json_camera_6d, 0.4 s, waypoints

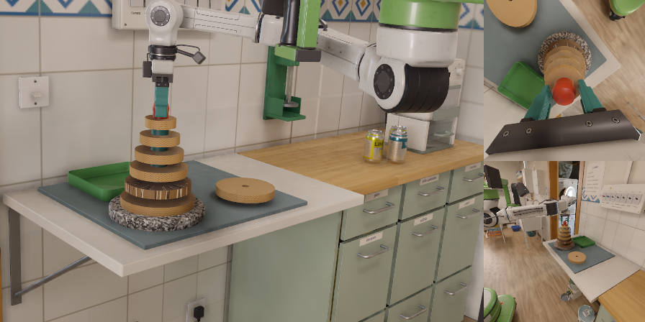R -196 -125 1578, -7 96 27, 15 27 -95, 52. Base. Camera 586, 7 -96 -26
{"arm": {"position": [-0.196, -0.125, 1.578], "rotation": [0.986, 0.025, 0.163, 0.150, 0.273, -0.950], "gripper": 0.052}, "base": [0.000, 0.000, 0.000]}

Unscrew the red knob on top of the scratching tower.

{"arm": {"position": [-0.196, -0.125, 1.578], "rotation": [0.986, 0.025, 0.162, 0.150, 0.273, -0.950], "gripper": 0.031}, "base": [0.000, 0.000, 0.000]}
